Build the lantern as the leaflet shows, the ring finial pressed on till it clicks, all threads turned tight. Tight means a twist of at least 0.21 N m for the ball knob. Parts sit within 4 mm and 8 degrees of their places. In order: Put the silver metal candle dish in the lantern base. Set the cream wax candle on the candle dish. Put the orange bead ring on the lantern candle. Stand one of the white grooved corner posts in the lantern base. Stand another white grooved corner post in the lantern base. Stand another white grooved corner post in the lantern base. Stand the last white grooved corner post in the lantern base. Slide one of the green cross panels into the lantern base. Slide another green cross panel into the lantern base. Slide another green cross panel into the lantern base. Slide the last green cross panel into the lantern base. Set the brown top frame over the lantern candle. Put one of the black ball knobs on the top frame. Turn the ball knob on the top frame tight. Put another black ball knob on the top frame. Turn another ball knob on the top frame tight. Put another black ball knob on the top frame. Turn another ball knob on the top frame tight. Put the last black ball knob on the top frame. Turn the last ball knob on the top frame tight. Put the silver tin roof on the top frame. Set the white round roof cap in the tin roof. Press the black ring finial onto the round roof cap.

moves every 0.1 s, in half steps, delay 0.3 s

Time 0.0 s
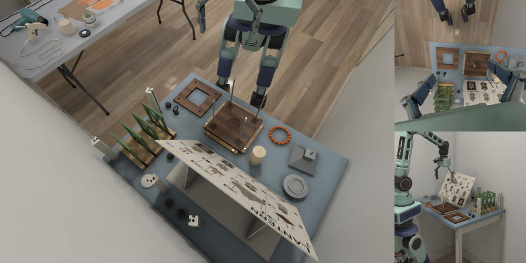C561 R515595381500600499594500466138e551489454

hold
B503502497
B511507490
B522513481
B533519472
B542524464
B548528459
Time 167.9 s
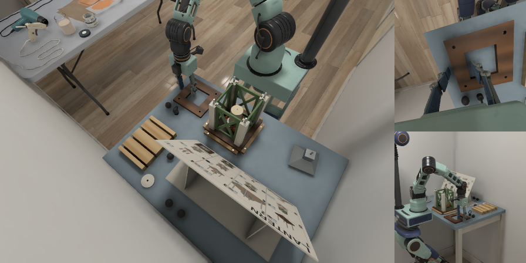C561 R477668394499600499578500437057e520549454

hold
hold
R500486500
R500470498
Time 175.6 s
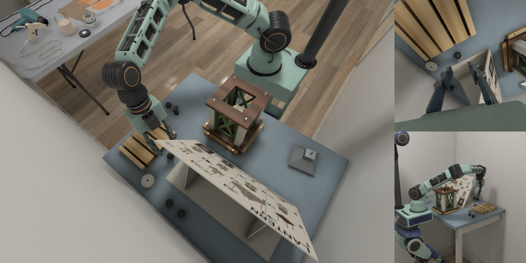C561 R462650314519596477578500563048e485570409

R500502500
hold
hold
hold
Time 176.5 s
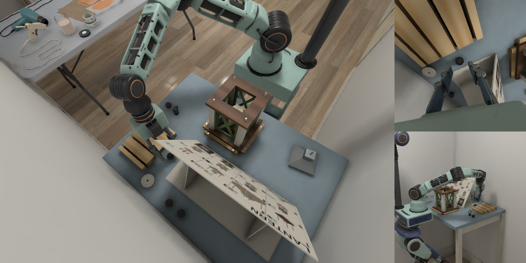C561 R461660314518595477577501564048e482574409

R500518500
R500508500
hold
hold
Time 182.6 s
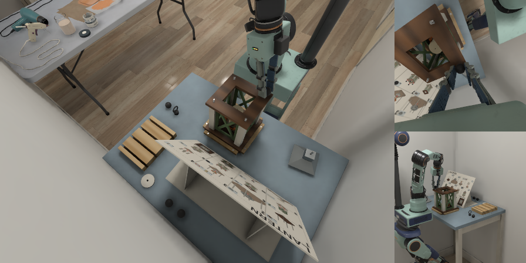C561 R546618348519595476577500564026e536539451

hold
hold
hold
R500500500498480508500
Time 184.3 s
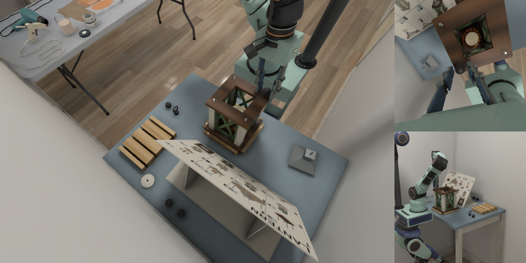C561 R547618347507599491419511558041e503551431

R500500498504418509500
R500502498504440507460
R500500500503468503500
hold
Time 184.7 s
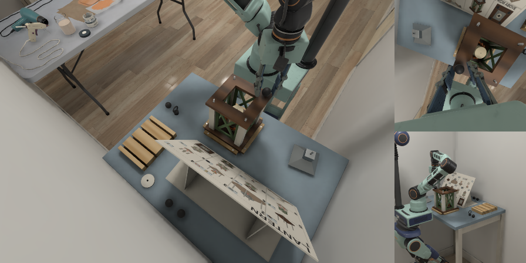C561 R547618347502600497401501486041e492559417

R500500502500500500500
hold
hold
R496500501500510502500
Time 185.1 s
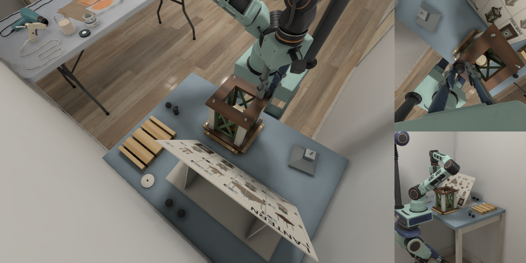C561 R548619347500600499406500466027e491560414

R496500501500550500500e525472524
R496500501500594500500
R496500501500616500500e570434553
R498500501500620500500
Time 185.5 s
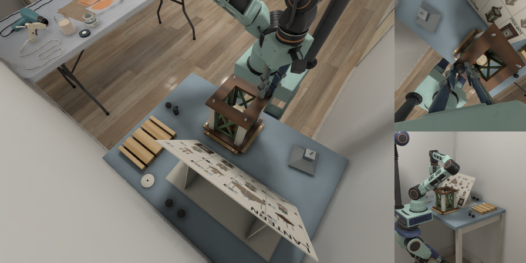C561 R548619347500600499404500472027e493558416

R498500501500622500500e582442544
R498500501500622500500
R498500501500620500500e583452532
R500500502500620500500
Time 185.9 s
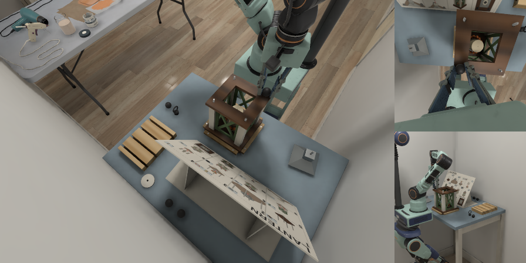C561 R547619347500600499415501553027e509544426

R500500502500622500500e578464518
R500500500500622500500
R500500500500620500500e568476510
R500500500500618502500
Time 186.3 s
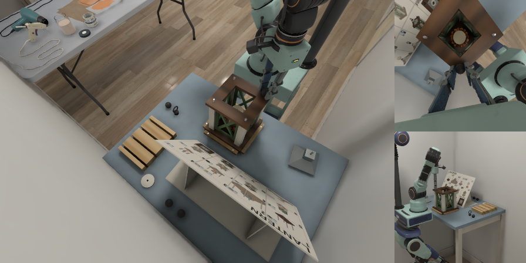C561 R547619347501600499477501597027e523537431

R500500500500616500500
R500500498500616500500e547486501
R500502498500618502500
R500502498500618500500
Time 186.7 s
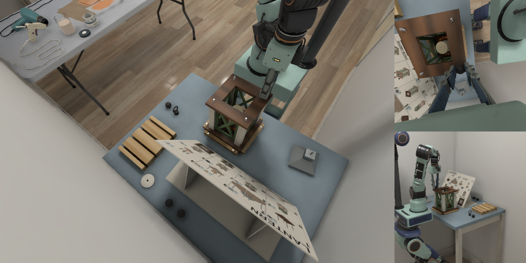C561 R547619347501600499571500570027e541531433

R500502498500618500500e535494500
R499502498500616500500
R499502498500618500500
R499502498500618502500
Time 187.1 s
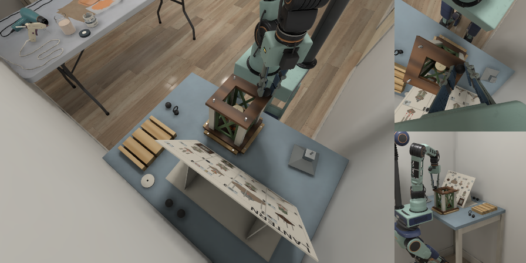C561 R547619347501600499600499499027e548529433

R498502500500618502500e525496500
R498502500500618500500
R498502500500618500500
R498502500500618502500
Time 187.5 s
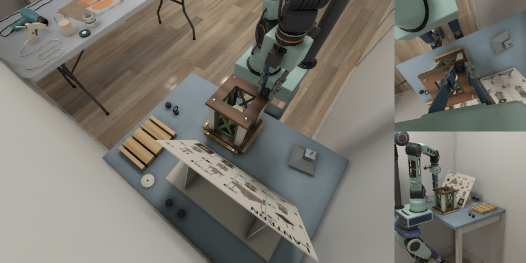C561 R548619347500600499553499415027e557527432

R498502501500618502500
R498502501500610500500e517500498
R498502501500568500500
R498502501500524502500
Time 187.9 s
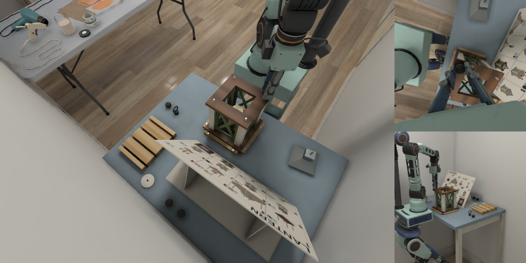C561 R548619346500600499468499405027e563527431

hold
hold
R498502501500448500510
R498502501500398500507
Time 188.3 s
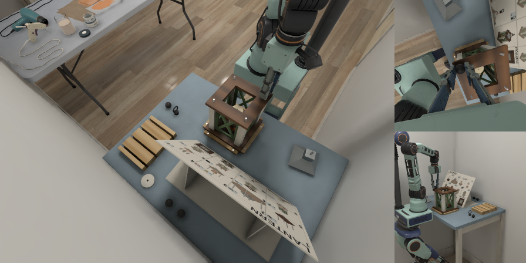C561 R547619346500600499431499427027e564527431

R500500502500380502500
R501498502500382502500e472502508
R500500500500382500500
R498500500502384500500
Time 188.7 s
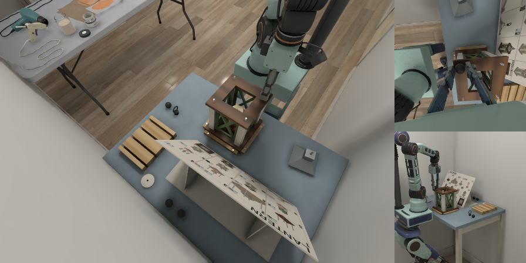C561 R547619346500600499473499404034e561527432

R500500500502382500500
R500500500500382500500e466506504
R500500500500382500500
R500500500500384500500
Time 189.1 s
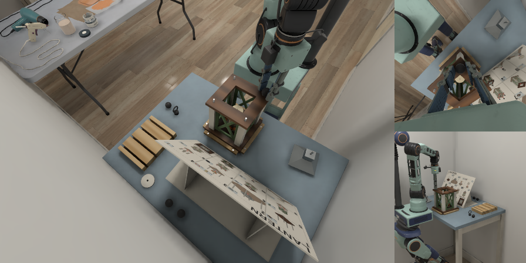C561 R547619347500600499558499419034e555527432

R500500498500384500500e463506502
R500500500500382500500
R498500500500382500500
R500500500500382502500e451512499
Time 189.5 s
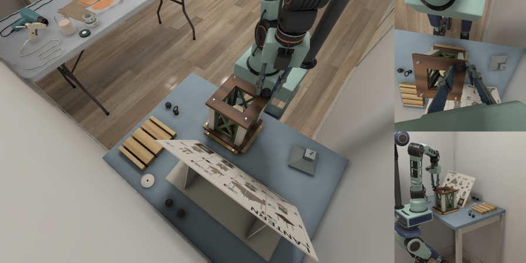C561 R547619347500600499600500494034e547529433

R500500500500382502500
R500500500502382500500e442518495
R500500500502382500500
R498500500500382500500e432526490
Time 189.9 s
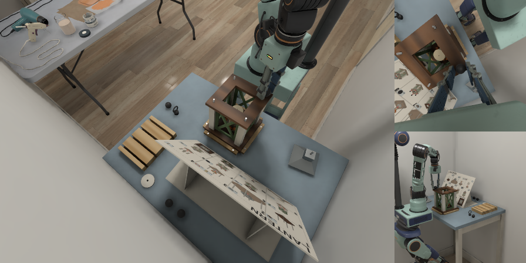C561 R547619347500600499567501575034e537531433

R498498500500382500500
R498500500500382502500e423536480
R500500498500384502500
R500500500500384500500e419550469
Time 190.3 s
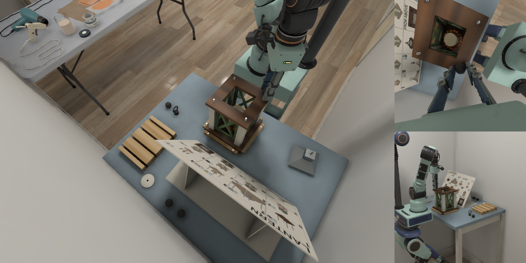C561 R547619347500600499483501599034e522537431

R500500500500384500500
R499500498500384502500e422560455
R500500500501384502500
R500500500502398500466
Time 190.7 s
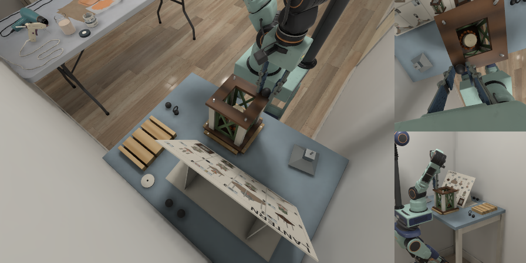C561 R547619347500600499413501549034e505548425

R500500500500482500500e488512489
R500500500500572500500
R498500501500612500500
R498500501500620500500e579436549
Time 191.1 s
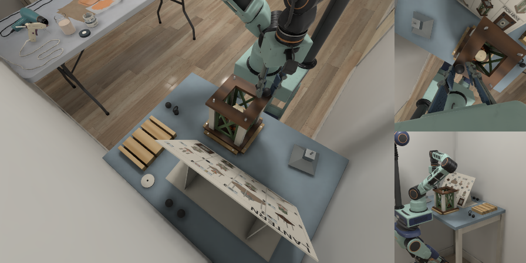C561 R548619347501600499403500476029e494557417

R498500501500622500500
R498500501500624500500e586446536
R498500500500622500500
R498500500500620500500e581460523
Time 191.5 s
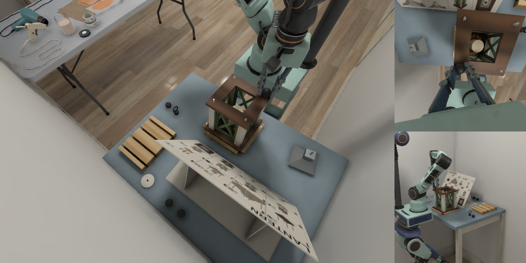C561 R548619347500600499415501553026e510544427

R500500500500622500500
R500500500500620500500
R500500500500620500500e566476509
R500500500500618500500
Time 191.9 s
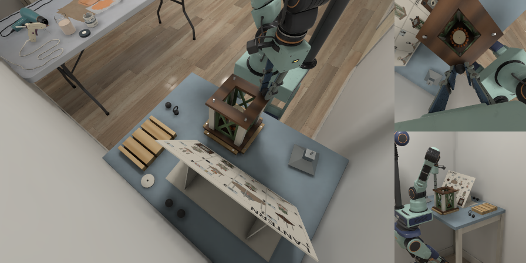C561 R547619347501600499489501599026e528535432

R500500500500618500500
R500500500500618500500e547488501
R500500500500618500500
R500500500500616500500
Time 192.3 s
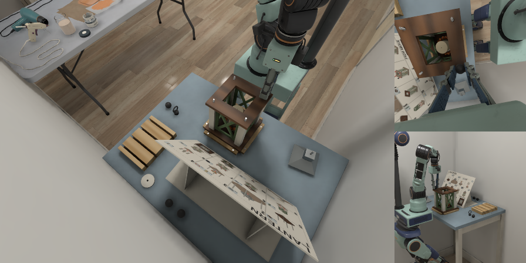C561 R547619347501600499571500570026e542530433

R500500500500618500500e535492498
R500500500500618500500
R500500500500618500500
R498500500500618500500e527498498
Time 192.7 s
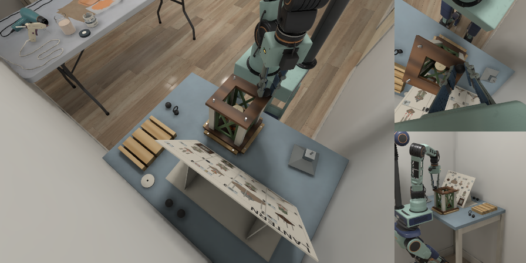C561 R547619347501600499599499489026e550528433

R498500500500618500500
R498500500500618500500
R498500500500618500500
R498500500500618500500
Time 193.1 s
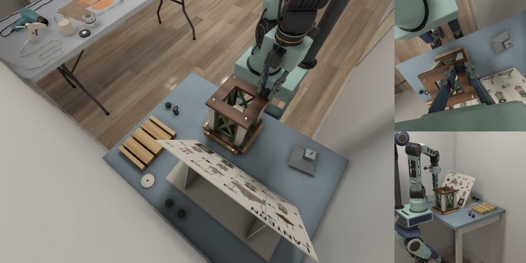C561 R547619347500600499554499416026e557528432

R498500500500618500500e519498498
R500500502500610500500
R500500502500568500500
hold
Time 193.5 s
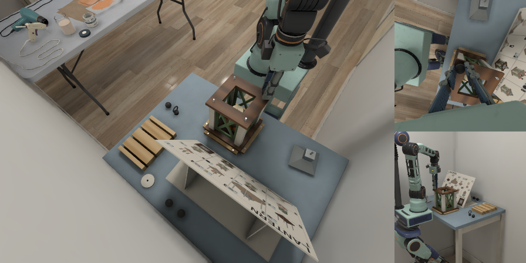C561 R547619346500600499467499405026e563527431

R500500502500504500500
hold
hold
R500500502500448502510
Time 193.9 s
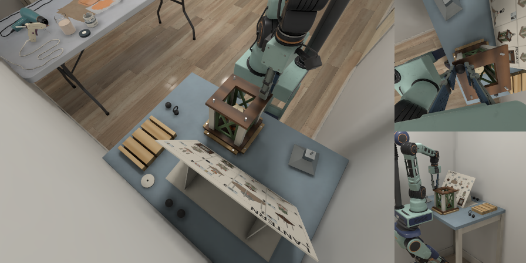C561 R547619346500600499432499427026e564527431

R500500502500400502508
R498500501500384500500
R500500500500382500500e470502503
R500500498500382500500
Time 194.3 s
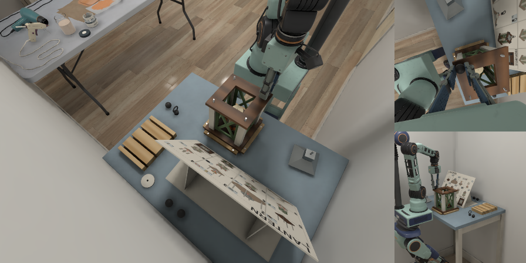C561 R547619347500600499453499412029e563527432

R500500500500382500500
R500500500500382500500e470504503
R500500500502382500500
R500500500502384500500
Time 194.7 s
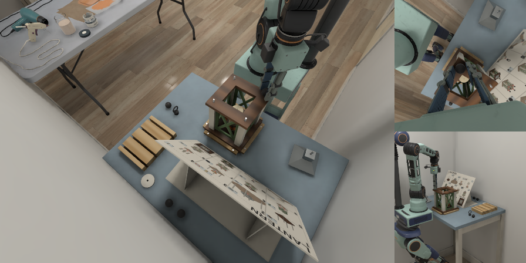C561 R547619347500600498539498408034e557527433

R500500500500384500500e464506504
R500500500500382500500
R498500500500382500500
R499500498500384500500e456510502
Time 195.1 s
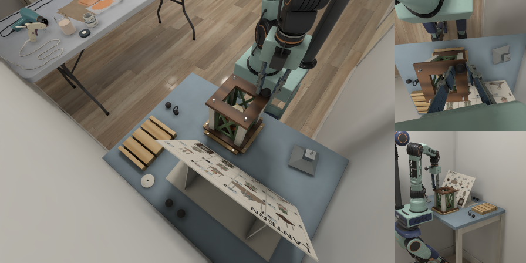C561 R547619347500600499593499462035e552528433

R500500500500384500500
R500500500500382502500
R500500500500384502500e443516497
R500500500500384500500
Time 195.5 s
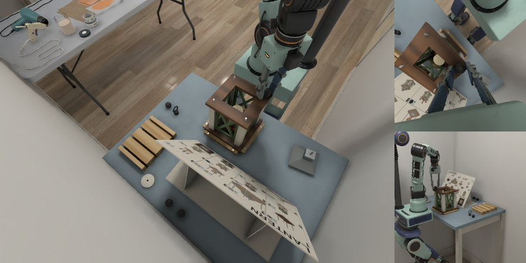C561 R547619347501600499588500548035e543530433

R498500500500382500500e432524490
R500500500500382500500
R500500500501382502500e423536480
R498500500500384502500
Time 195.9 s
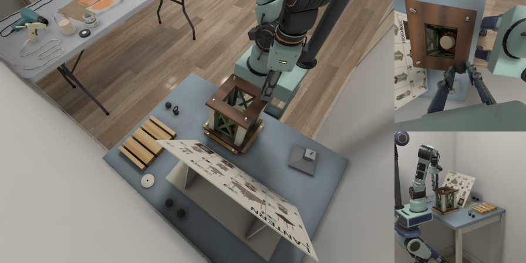C561 R547619347500600499517501599034e531533432

R498500500500384500500
R500500500502384500500e420552463
R500500498501382502500
R499500498500382502500e423564449
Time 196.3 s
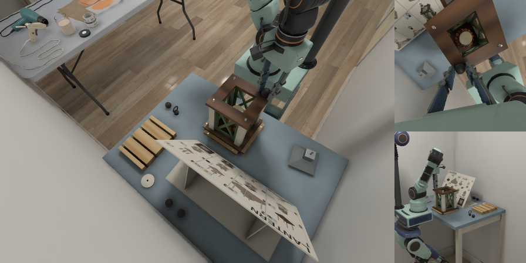C561 R547619347500600499426501567035e510544427

R500500500500402500466
R500500500500484500500
R502500500500570500500e544458531
R498500501500612500500
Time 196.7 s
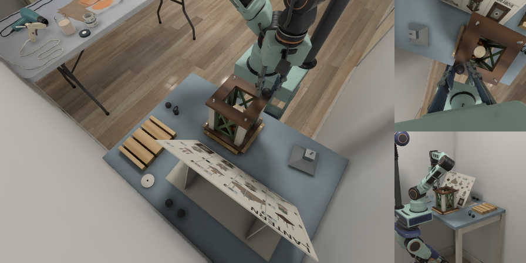C561 R547619347500600499401500485035e494557417

R498500501500622498500e580436545
R498500501500622500500
R498500501500620500500e585448532
R498500500500622500500
